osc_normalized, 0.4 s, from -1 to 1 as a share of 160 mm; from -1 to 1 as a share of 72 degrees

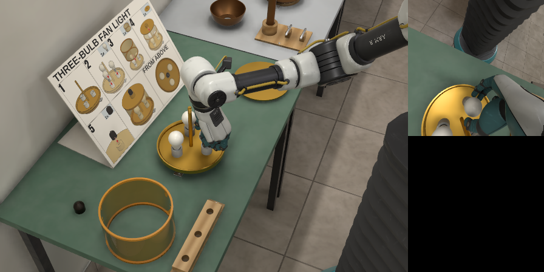R 356 -480 98, 18 -44 -88, -43 77 -47, 43, tips 16 18 125, 24 76 125, 6 75 125, -10 40 63, -22 39 58. Base. Camera 731 347 1115, -27 -61 -75, -91 41 -1

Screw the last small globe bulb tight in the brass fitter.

[-0.014, -0.013, -0.002, 0.004, 0.002, 0.579, 0.11, 0.000, 0.000, 0.000, 0.000, 0.000, 0.000, 0.000, 0.000, 0.000, 0.000, 0.000, 0.014, 0.004, 0.000, 0.006, 0.000, 0.000, 0.000]
